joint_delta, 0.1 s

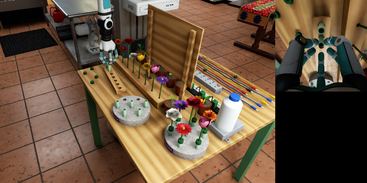R joints 73 47 132 1 1 -104, 156 -319 906, 0 0 -100, 87 49 0, 31, tips 0 -23 146, 23 -7 146, 14 19 146, -14 19 146, -22 -7 146. Torso joints 880. Base. Camera 1276 -750 1578, -68 40 -61, 50 87 1

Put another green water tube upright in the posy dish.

R499503498503499498499t500499500i500500500m500500500r500499500l500500500 B500500500
